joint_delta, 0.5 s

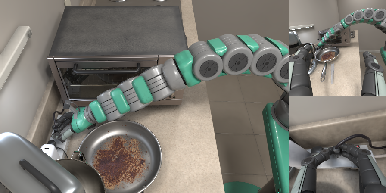R joints -37 18 13 15 119 -4 -34, 927 81 967, 81 19 -55, 14 -98 -12, 14, tips 0 -18 144, 12 10 144, -12 16 144. L joints 51 6 27 26 22 33 -40, 400 384 1163, 46 -88 -7, -87 -44 -22, 126, tips 0 75 145, 12 -74 147, -12 -74 147. Camera 565 481 1684, 10 -64 -76, -99 -17 1

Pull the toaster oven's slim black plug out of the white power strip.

R521498469496533482436486t500525488i500486493m500484494
